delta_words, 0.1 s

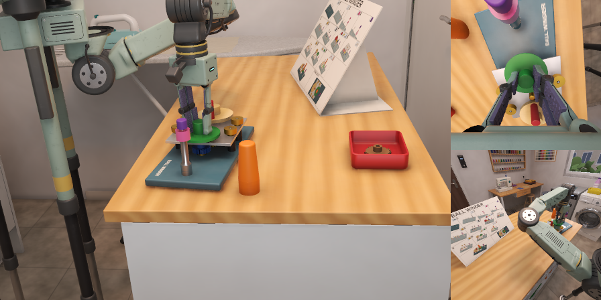R -80 386 1040, 1 100 -1, -88 1 47, 26. Base. Camera 473, -3 40 92, 100 6 0

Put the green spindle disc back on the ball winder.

R right 1 down 13 away 1 tipaway 0 close 7 B500500500
